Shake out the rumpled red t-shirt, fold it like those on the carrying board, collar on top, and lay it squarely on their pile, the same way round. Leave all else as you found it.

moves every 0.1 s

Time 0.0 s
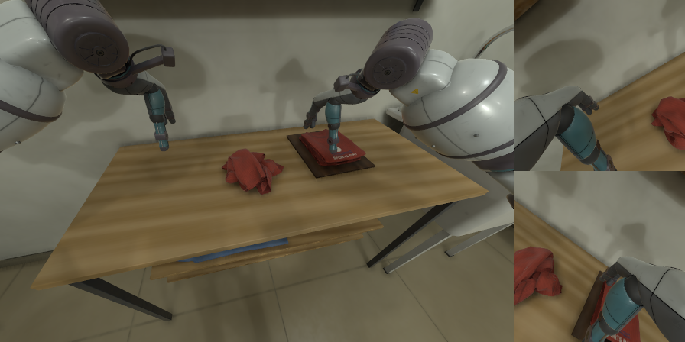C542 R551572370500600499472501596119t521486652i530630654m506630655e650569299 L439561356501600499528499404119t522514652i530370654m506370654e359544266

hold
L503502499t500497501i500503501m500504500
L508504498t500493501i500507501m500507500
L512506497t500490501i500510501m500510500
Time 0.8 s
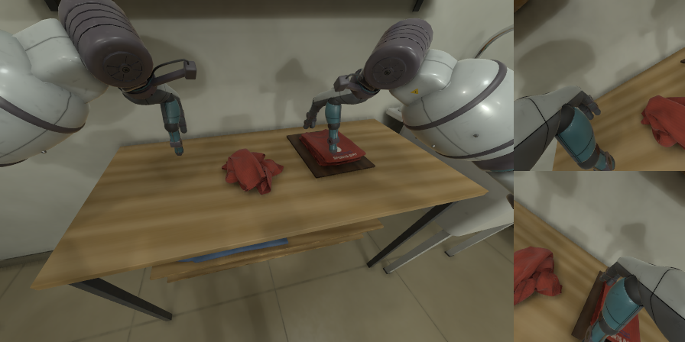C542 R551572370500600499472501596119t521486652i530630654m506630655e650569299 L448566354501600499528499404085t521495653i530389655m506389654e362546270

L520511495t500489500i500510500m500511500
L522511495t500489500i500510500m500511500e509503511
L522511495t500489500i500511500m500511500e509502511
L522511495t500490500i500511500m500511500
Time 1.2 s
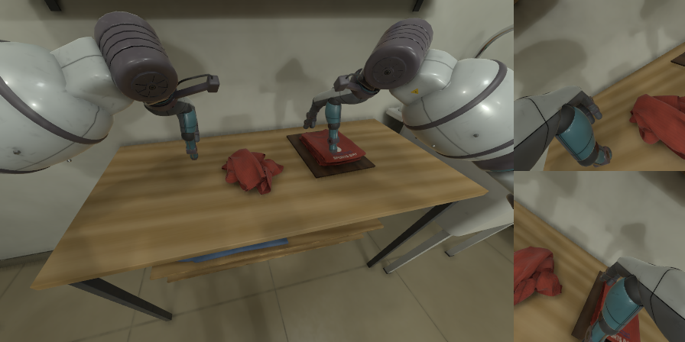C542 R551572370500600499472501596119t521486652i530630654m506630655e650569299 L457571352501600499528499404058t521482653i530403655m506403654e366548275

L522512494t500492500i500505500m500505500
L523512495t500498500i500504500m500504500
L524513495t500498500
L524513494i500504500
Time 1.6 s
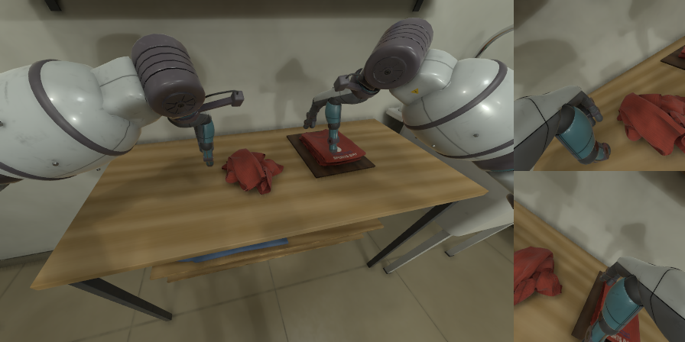C542 R551571370500600499472501596119t521486652i530630654m506630655e650569299 L468576350501600499528499404048t521477653i530408655m506409654e372551281

L523513494t500492499i500506499m500503499
L523512495501501500500t500499500i500501500m499500500e512503511
L522511495i500498500m500499500e512496511
L521511494e511489511
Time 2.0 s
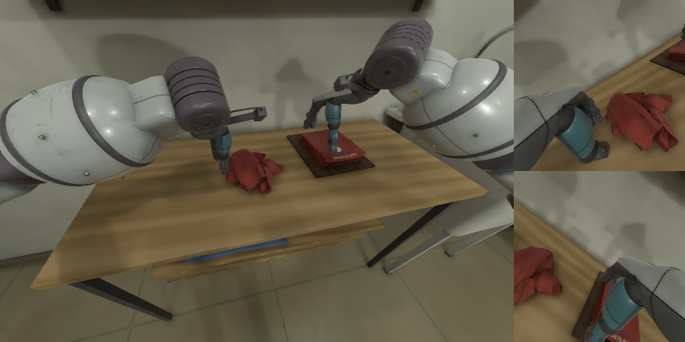C542 R551572370500600499472501596119t521486652i530630654m506630655e650569299 L478581348500600500528500404045t521474653i530410655m506409654e378552286

L521511495e511490511
L520510495500500500500e513497511
L519509496
L517510496
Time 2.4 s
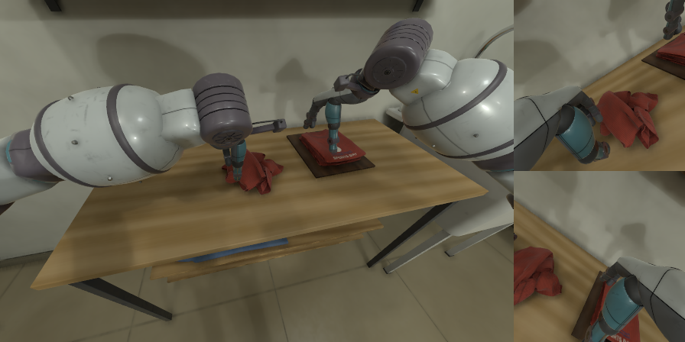C542 R551572370500600499472501596119t521486652i530630654m506630655e650569299 L486586346500600500528500404046t521475653i530409655m506409654e383551291

L516509496e512498509
L514507496e509489508
L512506497e506488506
L508505498e505493504
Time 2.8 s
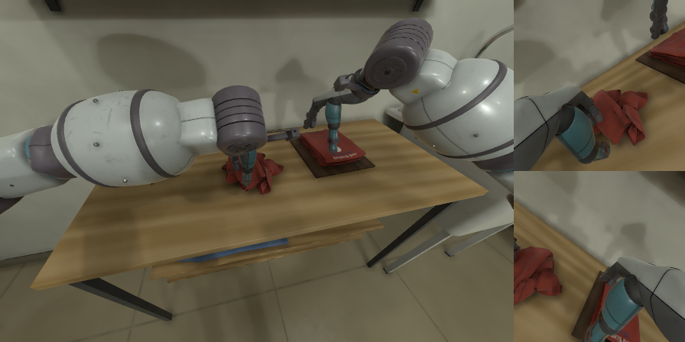C542 R551572370500600499472501596119t521486652i530630654m506630655e650569299 L492589344500600500528500404046t521475653i530409655m506409654e387548294

hold
hold
L500500500
hold
L500502500
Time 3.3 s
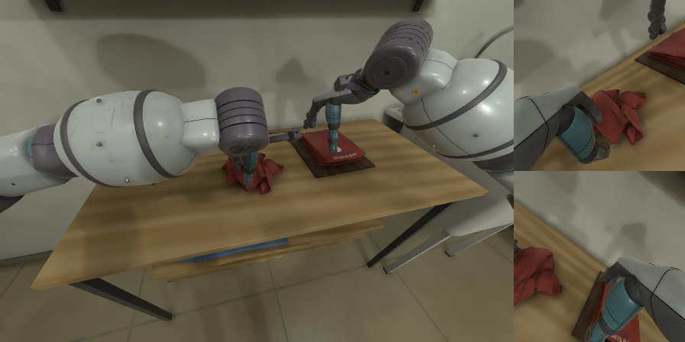C542 R551572370500600499472501596119t521486652i530630654m506630655e650569299 L492589344500600500528500404046t521475653i530409655m506409654e388547295

L500506500
L500510499
L500512499
L500513500
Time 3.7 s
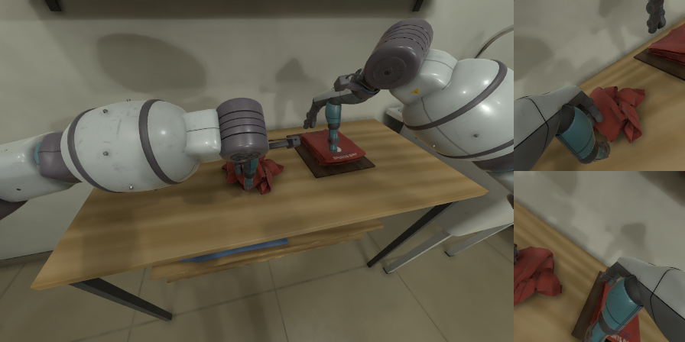C542 R551572370500600499472501596119t521486652i530630654m506630655e650569299 L492593344500600500528500404046t521475653i530409655m506409654e388550294

L500514500
L500515499e498507498
L500515499e498506498
L500514500e500505499
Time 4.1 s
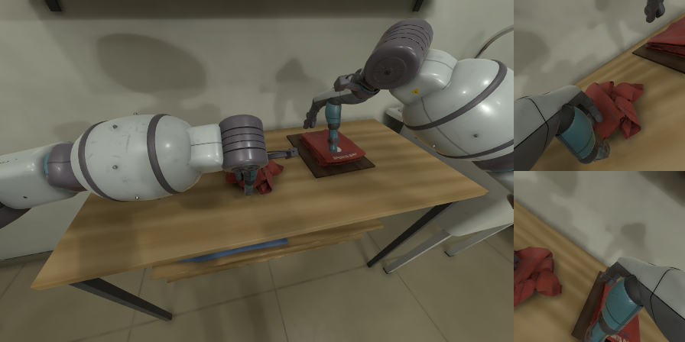C542 R551572370500600499472501596119t521486652i530630654m506630655e650569299 L492600344500600500528500404046t521475653i530409655m506409654e388553294

L500514500
L500513500
L499511499
L499507499
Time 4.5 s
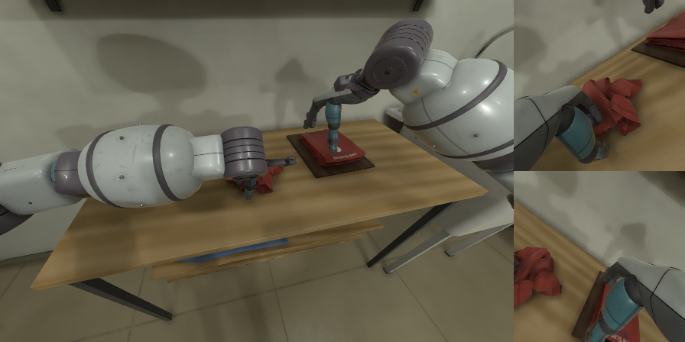C542 R551572370500600499472501596119t521486652i530630654m506630655e650569299 L492604344500600501528501404046t521475653i530409655m506409654e387556293

L500505500
Li500499500
hold
Lt500499500
Lt500496500i500503500m500503500
Lt500495500m500504500
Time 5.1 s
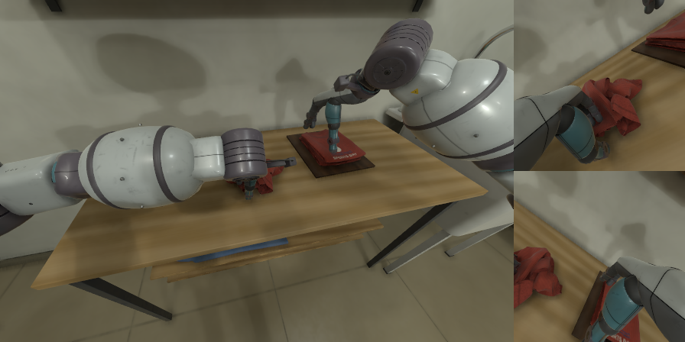C542 R551572370500600499472501596119t521486652i530630654m506630655e650569299 L492604344500600501528501404044t521474653i530410654m506409654e387556293

Lt500495500i500504500m500504500
Lt500496500m500504500
Lt500496500i500504500m500504500
Lt500496500m500504500
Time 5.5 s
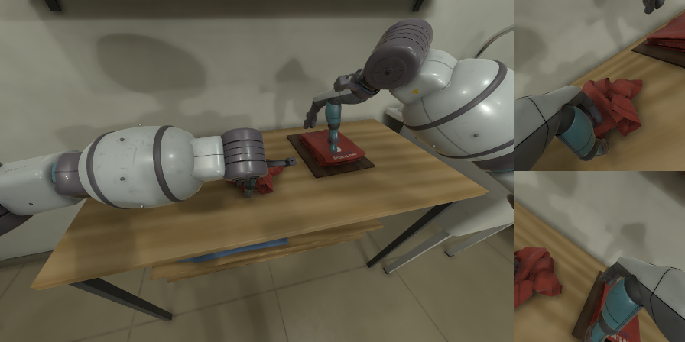C542 R551572370500600499472501596119t521486652i530630654m506630655e650569299 L492604344500600501528501404035t522468653i530412654m506415654e387556293

Lt500496500i500504500m500504500
Lt500496500i500499500m500504500
Lt500496500m500504500
Lt500496500m500505500
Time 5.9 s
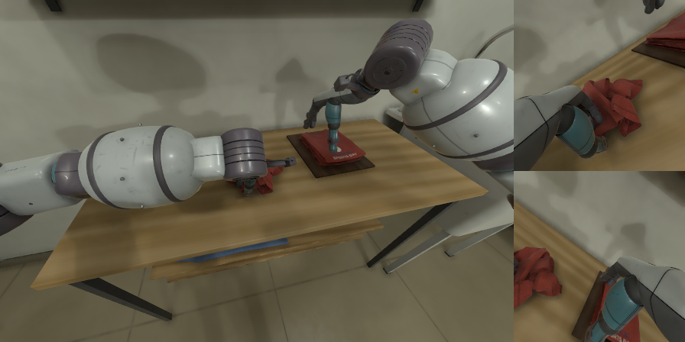C542 R551572370500600499472501596119t521486652i530630654m506630655e650569299 L492604344500600501528501404028t522463653i530412654m506419654e387556293

Lt500496500i500499500m500505500
Lt499496500i500499501m500505500
Lt499496500i500498501m500505500
Lt500496500m500505500
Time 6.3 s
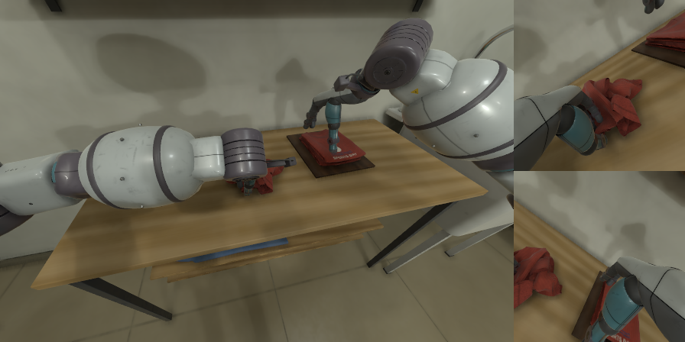C542 R551572370500600499472501596119t521486652i530630654m506630655e650569299 L492604344500600501528501404020t521459653i530411654m506425654e387556293

Lt500496500m500505500
Lt500496500m500505500
Lt500496500m500505500
Lt500496500m500505500
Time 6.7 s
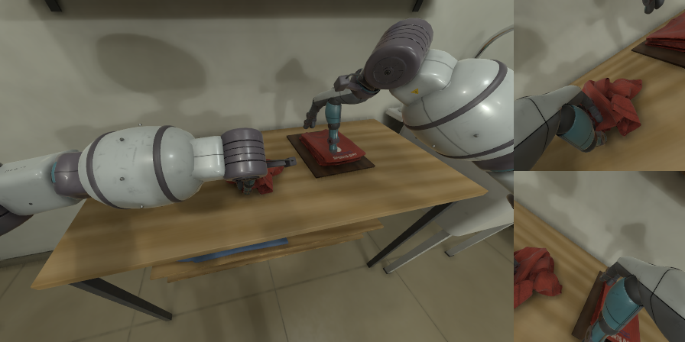C542 R551571370500600499472501596119t521486652i530630654m506630655e650569299 L492604344500600501528501404013t521454653i530411654m506431655e387556293

Lt500496500m500505500
Lt500496500m500505500
Lt500495500m500506500
Lt500495499
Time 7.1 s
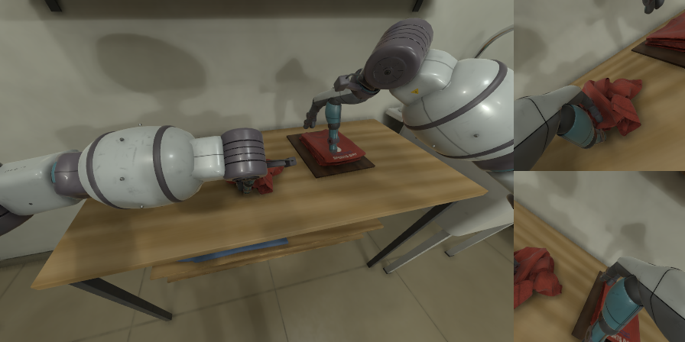C542 R551571370500600499472501596119t521486652i530630654m506630655e650569299 L492604344500600501528501404007t522451654i530411654m506436655e387556293

Lt500497499i500501500m500502499
Lt501486495i500508499m500505497
Lt502477491i500515497m501508495
Lt502472488i500518496m501510494
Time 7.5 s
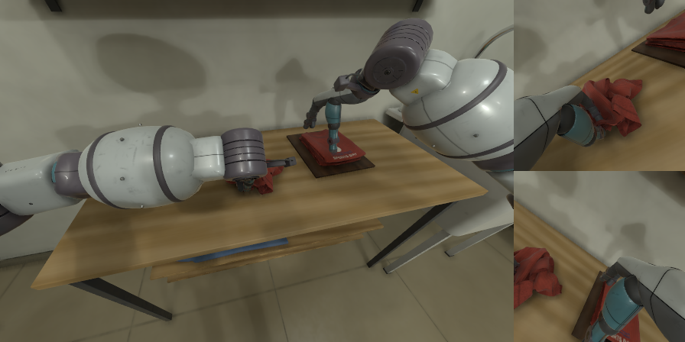C542 R551572370500600499472501596119t521486652i530630654m506630655e650569299 L492604344500600501528501404000t524440651i530416654m506439654e387556293

Lt501480490
hold
L500504499t501484492
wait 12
L500500499
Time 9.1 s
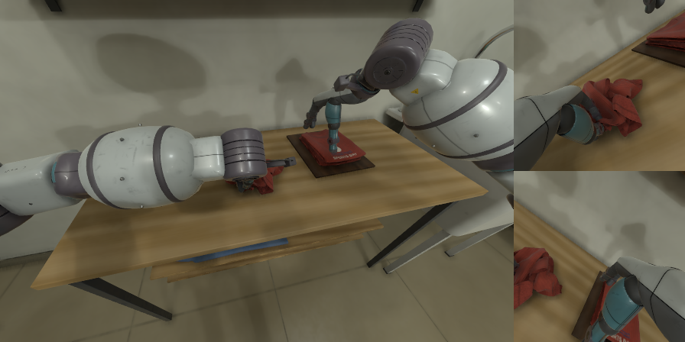C542 R551572370500600499472501596119t521486652i530630654m506630655e650569299 L492605344500600501528501404000t524436649i530416654m506444651e387556293

L500495499
L499491499
L499488498
L499486498
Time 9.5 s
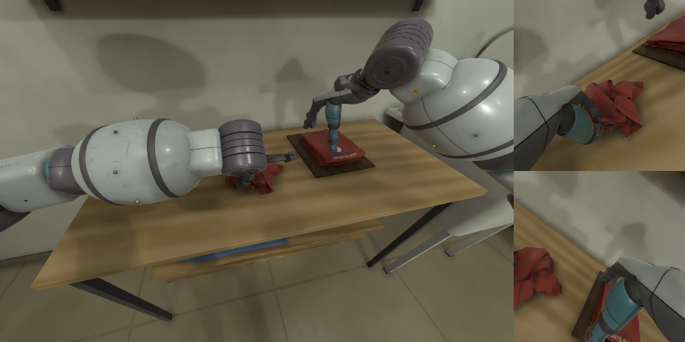C542 R551572370500600499472501596119t521486652i530630654m506630655e650569299 L492600343500600500528500404000t524436649i530416654m506444651e387555293

L498485498e497489500
L496486498
L495486498
L493486497
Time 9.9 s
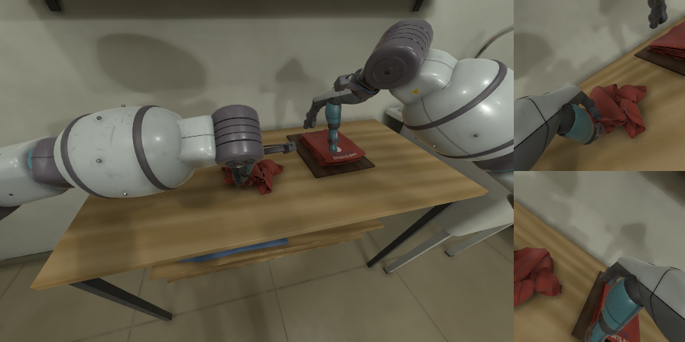C542 R551572370500600499472501596119t521486652i530630654m506630655e650569299 L490594342500600500528500404000t524436649i530416654m506444651e386551293

L491487496
L489488495
L488488495
L487489495e489491492
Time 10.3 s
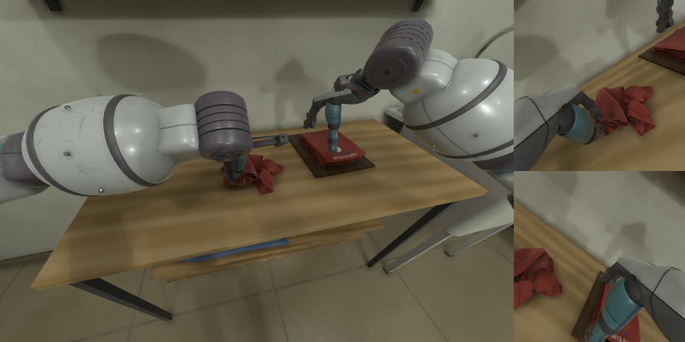C542 R551572370500600499472501596119t521486652i530630654m506630655e650569299 L485589340500600500528500404000t524436649i530416654m506444651e382548290

L487490495e488491491
L486492494
L486493494
L488495495
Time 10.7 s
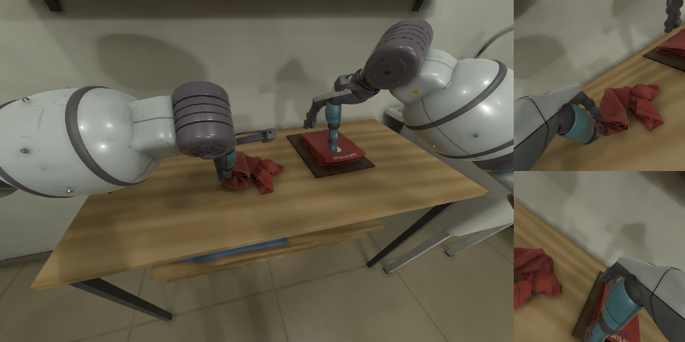C542 R551572370500600499472501596119t521486652i530630654m506630655e650569299 L479585337500600500528500404000t524436649i530416654m506444651e376546286

L490496497
L494498498
L498499499
hold
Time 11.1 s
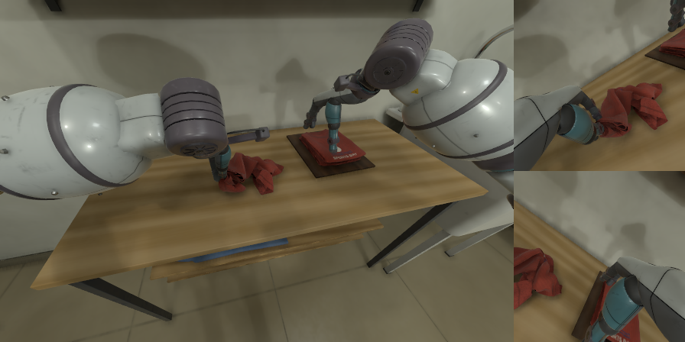C542 R551572370500600499472501596119t521486652i530630654m506630655e650569299 L477584337500600500528500404000t524436649i530416654m506444651e374545283

hold
hold
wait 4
R500499500 L500499500
R500495500e502492499 L500495500e503509500
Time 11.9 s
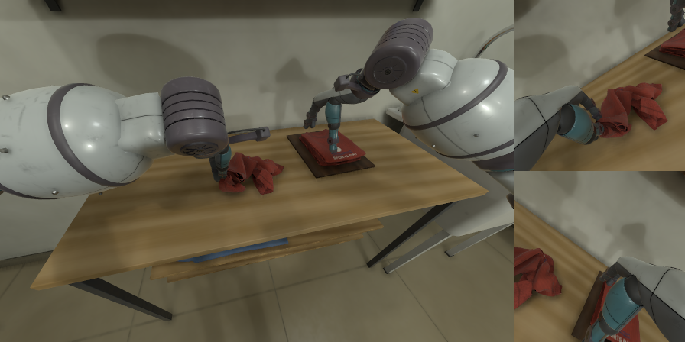C542 R551571370500600499472501596119t521486652i530630654m506630655e650569299 L477584337500600500528500404000t524436649i530416654m506444651e374545283

R500489500e503483498 L500489500e506516500
R500482499e503476497 L500483500e508515499
R500478499e502474497 L500477500e509510498
R500473500e501473499 L500473500e510505499
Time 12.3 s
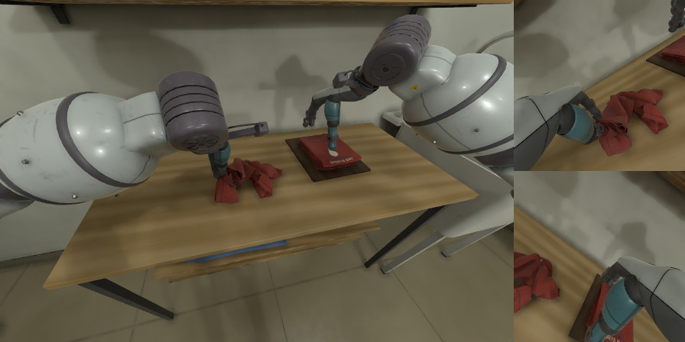C542 R551570372500600499472501596119t521486652i530630654m506630655e651567300 L477583339500600500528500404000t524436649i530416654m506444651e377559285

R500474500e500475499 L501475500e509501499
R500476500501500500500e500476499 L501477500e508497499
R500479500e501478498 L500479500501500501500e507495498
R500479500e501478498 L500480500i499514496e506494498
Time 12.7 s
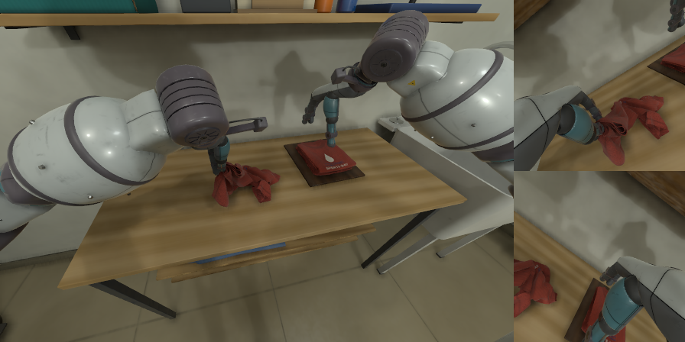C542 R550569374500600500472500596119t521486652i530630654m506630655e650566302 L476582341500600501528501404000t524436649i530416654m506444651e380567286

R499479500e500478499 L500480500e506493498
R500480500e500479499 L500479500e506493498
R500481500e500480498 L500481500e507494498
R500481500e500479498 L500480500e507494498
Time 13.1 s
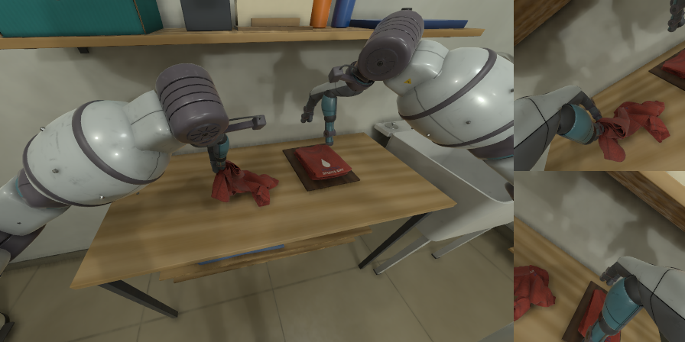C542 R549569376500600500472500596119t521486652i530630654m506630655e649566304 L475582343500600501528501404000t523436649i530416654m506444651e382573288

R500480500e500478498 L501480500e508494497
R500479500e501477498 L501480500e509495497
R500481500e501477497 L500482500e510498496
R500487500499500500500e502479496 L500487500e507496494
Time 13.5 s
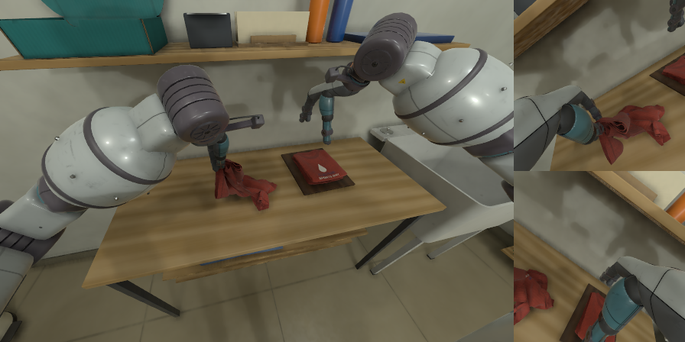C542 R548570379500600500472500596119t521486652i530630654m506630655e649565306 L475583345500600501528501404000t523436649i530416654m506444651e385581289

Re502485496 L500494500499500500500e503495494
L500499500
L500502500
hold
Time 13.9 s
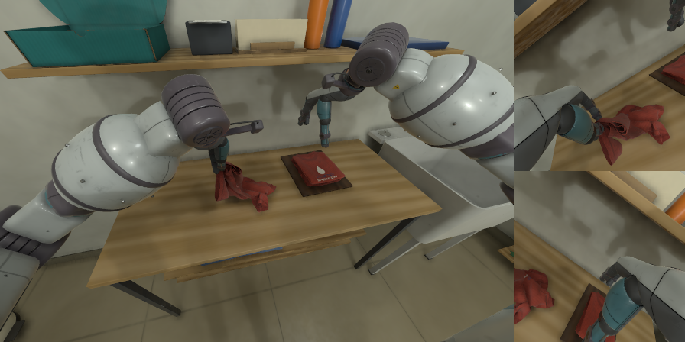C542 R548573379500600499472501596119t521486652i530630654m506630655e649565305 L475586346500600500528500404000t523436649i530416654m506444651e386583288

hold
R500499500
hold
hold
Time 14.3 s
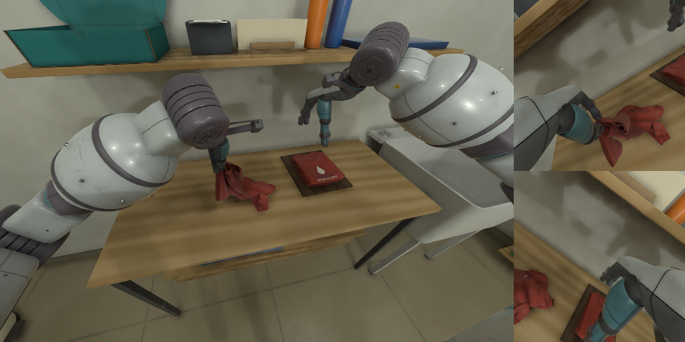C542 R548573380500600499472501596119t521486652i530630654m506630655e649565305 L475586346500600500528500404000t523436649i530416654m506444651e386583288

L500492500502500500500e493487501
L499485500503500500500e489473503
L498480499504500501500e488466503
L498478499504500501500e488464503
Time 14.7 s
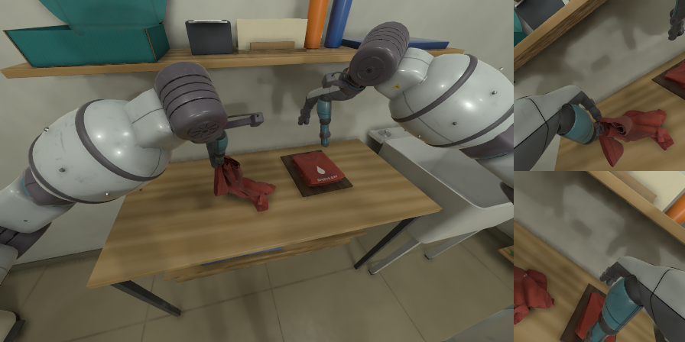C542 R548573380500600499472501596119t521486652i530630654m506630655e649565305 L474581346499600504528504404000t523436649i530416654m506444651e382573289

L498475499505500501500e489462502
L498474499505500501500e489461501
L498471499506500501500e488454499
L498470499506500502500e489449498
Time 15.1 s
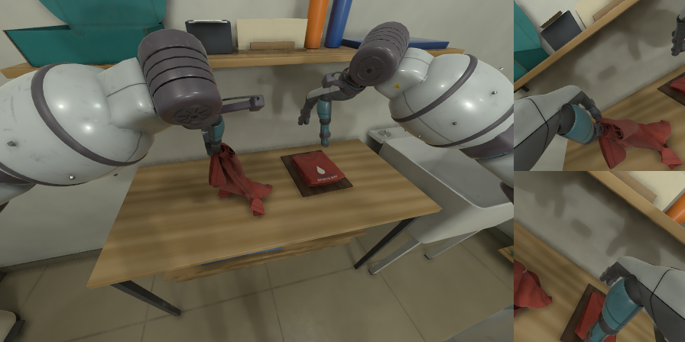C542 R548573380500600499472501596119t521486652i530630654m506630655e649565305 L473569346497599512528512405000t523436649i530416654m506444651e377555289

L498468499506500502500e491445496
L498468498506500502500e491445493
L498467499507500501500e491444489
L497466499507500501500e492445486
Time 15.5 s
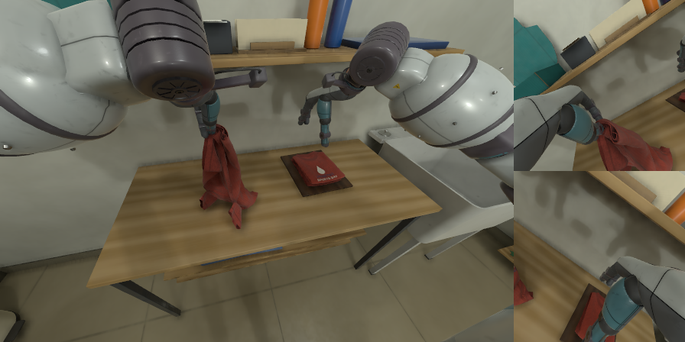C542 R548573380500600499472501596119t521486652i530630654m506630655e649565305 L472553346493597523527524407000t523436649i530416654m506444651e373531286

L497466499507500502500e495452487
L498466499507500502500e498468491
L498467499507500501500e499479493
L497469499506500501500
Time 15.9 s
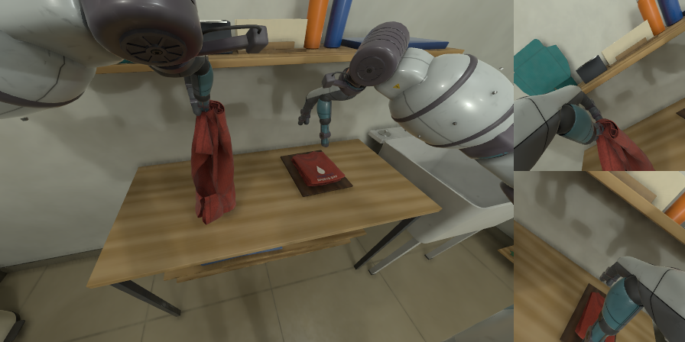C542 R548573380500600499472501596119t521486652i530630654m506630655e649565305 L471539346491594533527534410000t523436649i530416654m506444651e372516282

L497469499506500502500
L498470499506500502500
L499472499506500502500e501486496
L499473500506500502500e499484494
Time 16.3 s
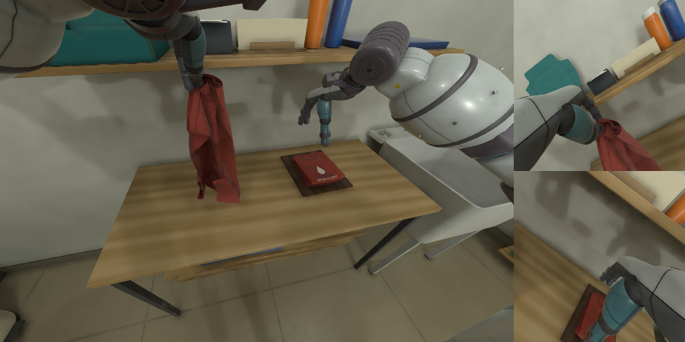C542 R548573380500600499472501596119t521486652i530630654m506630655e649565305 L470526346488590541525543413000t523436649i530416654m506444651e372509280

L498475500506500501500
L498477499505500501500
L498481499504500501500
L499484500504500501500
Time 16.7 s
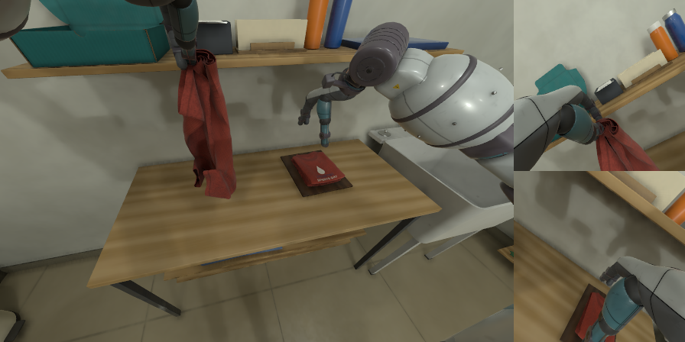C542 R548573380500600499472501596119t521486652i530630654m506630655e649565305 L469518346487587547525548416000t523435649i530416654m506444651e372505278

L499491500
L500497500
hold
hold
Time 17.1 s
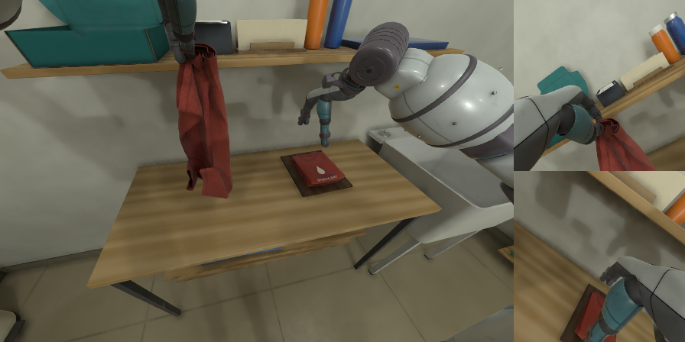C542 R548573380500600499472501596119t521486652i530630654m506630655e649565305 L469515347487586549524550417000t523435649i530416654m506444651e372504278

hold
hold
hold
hold
